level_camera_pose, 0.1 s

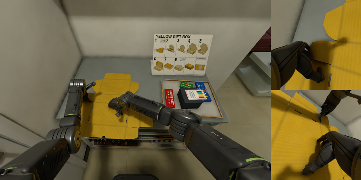R -128 686 391, 0 100 0, -84 0 55, 63, tips 13 -13 102, 13 88 104, 5 37 62, -8 34 56, -17 32 51. L -313 676 458, 23 95 -20, 67 -30 -68, 31, tips 13 -11 91, 12 -72 91, 5 -38 64, -8 -34 56, -18 -33 50. Base. Camera 1456, 0 78 63, 100 0 0
R468671348500600500416500555063t500500500i500500500m500500500r500500500l500500500 L422669365523595480567470432031t500500500i500500500m500500500r500500500l500500500 B500500500

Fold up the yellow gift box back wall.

R468674347500600500417500555048t499509502i500502499 L428665363514599492560486421018t500501500i500504500m500501499
